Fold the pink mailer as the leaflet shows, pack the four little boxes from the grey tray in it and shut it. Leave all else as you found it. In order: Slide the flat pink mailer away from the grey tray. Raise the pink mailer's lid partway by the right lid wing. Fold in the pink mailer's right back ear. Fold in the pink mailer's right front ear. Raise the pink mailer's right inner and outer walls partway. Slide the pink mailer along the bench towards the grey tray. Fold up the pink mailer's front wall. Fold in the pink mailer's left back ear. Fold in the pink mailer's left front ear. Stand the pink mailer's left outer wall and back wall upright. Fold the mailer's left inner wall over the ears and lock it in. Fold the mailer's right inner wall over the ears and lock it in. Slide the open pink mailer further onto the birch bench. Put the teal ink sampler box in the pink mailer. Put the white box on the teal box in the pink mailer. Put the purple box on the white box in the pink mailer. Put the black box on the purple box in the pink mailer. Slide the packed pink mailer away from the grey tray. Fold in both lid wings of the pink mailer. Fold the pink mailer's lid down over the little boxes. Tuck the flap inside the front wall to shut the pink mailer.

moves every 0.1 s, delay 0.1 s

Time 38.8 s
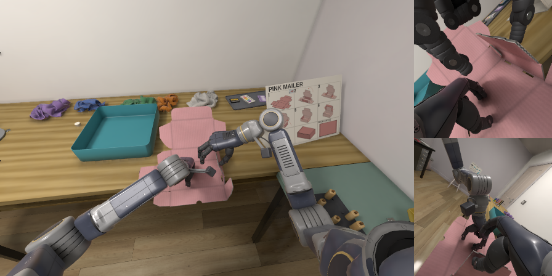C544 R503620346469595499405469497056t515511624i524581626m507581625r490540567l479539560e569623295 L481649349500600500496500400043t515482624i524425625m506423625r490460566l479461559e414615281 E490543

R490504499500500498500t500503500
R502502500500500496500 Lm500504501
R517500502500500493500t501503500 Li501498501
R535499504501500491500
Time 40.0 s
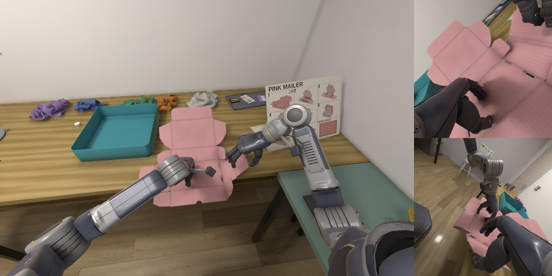C544 R532625347491600500400491498054t515512624i524581626m507581625r490540567l479539560e583618292 L481649349500600500496500400044t515482624i523423626m506424625r490460566l479461559e414615281 E490543

R492495490500514499500
R489497490499517499500 Li501499500
R489497491499518499500 Li501500500
R490497492500518499500
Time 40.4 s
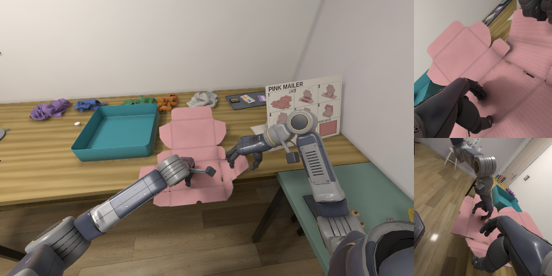C544 R529623343492600501402492520055t515512624i524581626m507581625r490540567l479539560e584621288 L481649349500600500496500400044t515482624i524423626m506424625r490460566l479461559e414615281 E490543

R492498493500514500500
R495499496500507500500 Lm499503501
R498500499500502500500
Lt499500501
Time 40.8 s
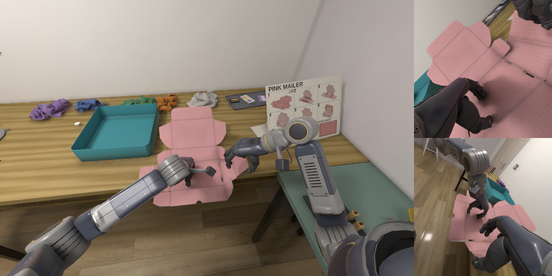C544 R527622341493600503407493536055t515512624i524581626m507581625r490540567l479539560e581624284 L481649349500600500496500400044t515482624i524423625m506424625r490460566l479461559e414615281 E490543

R500500500 Li500501500
hold
hold
Re512493500
